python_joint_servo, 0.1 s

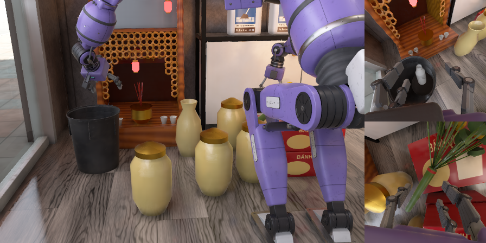R joints 100 50 -71 67 -104 59 66, 754 -113 269, 7 15 -99, -42 -89 -17, 77. L joints 70 105 -100 67 -126 -49 -135, 559 679 401, 71 -22 -66, -30 -95 -1, 104. Torso joints 29. Camera -954 480 740, 94 -8 -32, -9 -100 -1
right.servo_j([1.740, 0.874, -1.242, 1.178, -1.813, 1.038, 1.154])
right.gripper.move(0.077)
left.servo_j([1.228, 1.831, -1.751, 1.169, -2.199, -0.853, -2.358])
left.gripper.move(0.104)
torso.move(0.029)

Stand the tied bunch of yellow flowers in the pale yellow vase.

right.servo_j([1.716, 0.860, -1.223, 1.140, -1.815, 1.016, 1.277])
left.servo_j([1.219, 1.844, -1.751, 1.166, -2.321, -0.949, -2.377])
